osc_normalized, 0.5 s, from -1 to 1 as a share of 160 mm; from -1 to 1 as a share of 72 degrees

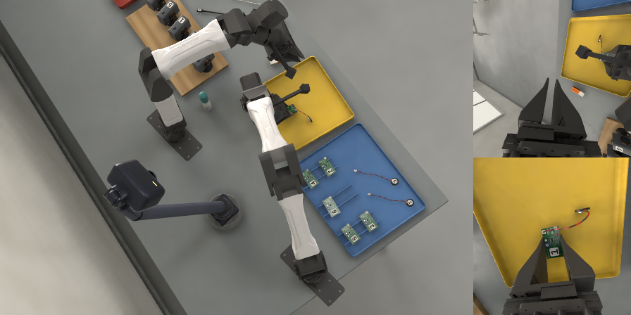R 353 91 27, 26 -7 -96, -22 -97 1, 29. L 427 110 252, 51 -27 -82, -76 30 -57, 13. Camera -77 -453 1834, 11 29 -95, 72 -68 -12

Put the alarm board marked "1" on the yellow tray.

[0.001, 0.003, -0.019, 0.003, -0.001, 0.000, 0.50, 0.000, 0.000, 0.000, 0.000, 0.000, 0.000, 0.65]
